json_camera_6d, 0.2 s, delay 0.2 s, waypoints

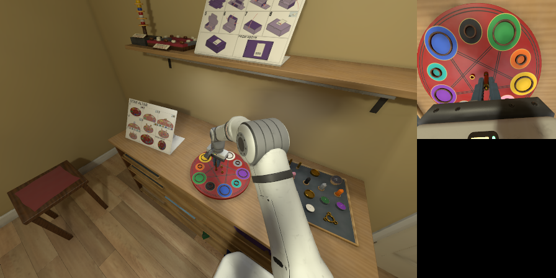R 46 145 856, 0 75 66, -84 -36 41, 11. Base. Camera 743, 0 -76 -65
{"arm": {"position": [0.046, 0.145, 0.856], "rotation": [-0.547, 0.551, -0.630, -0.837, -0.364, 0.409], "gripper": 0.011}, "base": [0.000, 0.000, 0.000]}

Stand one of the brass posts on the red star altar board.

{"arm": {"position": [0.046, 0.154, 0.864], "rotation": [-0.550, 0.546, -0.632, -0.835, -0.358, 0.417], "gripper": 0.000}, "base": [0.000, 0.000, 0.000]}
